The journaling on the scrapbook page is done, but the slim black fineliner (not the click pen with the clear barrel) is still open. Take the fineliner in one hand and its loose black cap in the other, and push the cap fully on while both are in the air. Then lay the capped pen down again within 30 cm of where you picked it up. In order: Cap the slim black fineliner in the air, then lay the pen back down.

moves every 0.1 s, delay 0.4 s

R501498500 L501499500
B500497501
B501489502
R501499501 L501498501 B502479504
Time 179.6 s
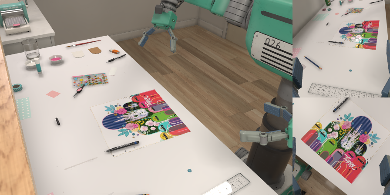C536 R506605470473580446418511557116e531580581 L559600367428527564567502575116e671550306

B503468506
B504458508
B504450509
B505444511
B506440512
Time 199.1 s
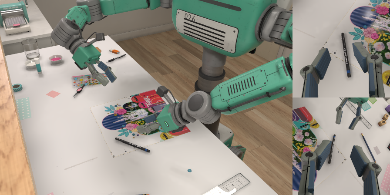C536 R467616436568554451457474413034e435593548 L496640409427559536544500590038e602556376

hold
hold
hold
hold
hold
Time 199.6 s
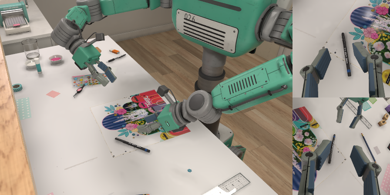C536 R467616436568554451457474413034e435593547 L496640409427559536544500590038e601555377

hold
hold
hold
hold
hold
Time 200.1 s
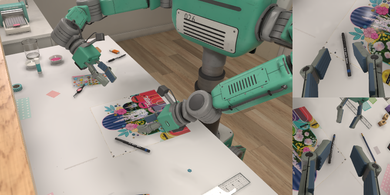C536 R467616436568554451457474413034e435593547 L496640409427559536544500590038e601555377

hold
hold
hold
hold
hold
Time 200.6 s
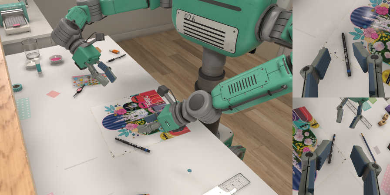C536 R467616436568554451457474413034e435593548 L496640409427559536544500590038e601555377

done
